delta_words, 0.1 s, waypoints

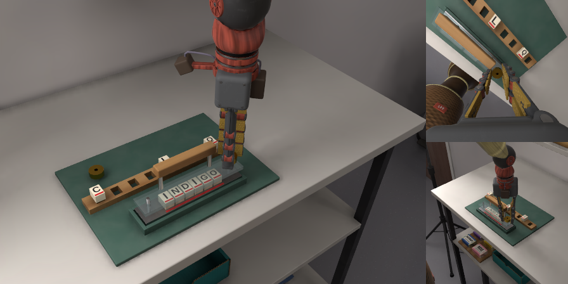R 46 520 604, 0 100 0, 14 0 99, 26. Camera 597, 2 64 77, 100 -3 0

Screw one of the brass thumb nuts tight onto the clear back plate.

R right 1 cw 17 close 3
